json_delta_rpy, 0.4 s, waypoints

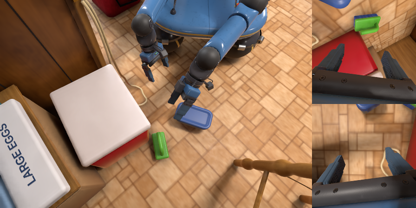R 399 -206 167, 24 31 -92, 82 -57 2, 94. L 586 -130 202, 53 -38 -76, 85 22 48, 86. Camera 849 -199 857, -39 -1 -92, -7 100 2

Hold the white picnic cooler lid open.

{"right": {"position": {"x": 0.0, "y": 0.0, "z": -0.1}}, "left": {"position": {"x": 5.9, "y": -52.4, "z": 47.4}, "rotation": {"roll": 8.0, "pitch": -13.8, "yaw": -22.0}, "grip": 0.80}}
